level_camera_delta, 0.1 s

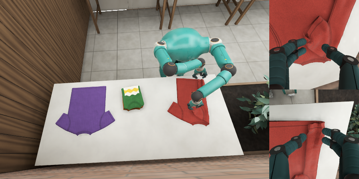R 552 1081 635, 35 93 1, 93 -35 5, 34, tips 0 -26 146, 12 25 147, -12 25 147. L 455 1078 350, 30 96 0, 95 -30 5, 34, tips 0 26 146, 12 -25 147, -12 -25 147. Base. Camera 1963, -3 90 43, 100 4 0

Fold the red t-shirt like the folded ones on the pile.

R501500500500500500499t500500500i500500500m500500500 L501500500500500500501t500500500i500500500m500500500 B495526500
